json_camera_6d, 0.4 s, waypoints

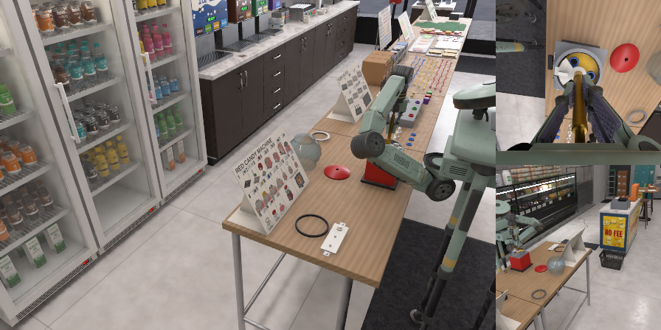R 627 -160 1601, 3 84 54, -93 -17 31, 12. Base. Camera 998, -3 -85 -53
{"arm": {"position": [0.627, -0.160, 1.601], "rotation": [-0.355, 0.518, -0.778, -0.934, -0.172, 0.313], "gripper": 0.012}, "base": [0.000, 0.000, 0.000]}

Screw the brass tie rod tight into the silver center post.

{"arm": {"position": [0.626, -0.159, 1.600], "rotation": [-0.355, 0.518, -0.778, -0.934, -0.172, 0.312], "gripper": 0.026}, "base": [0.000, 0.000, 0.000]}
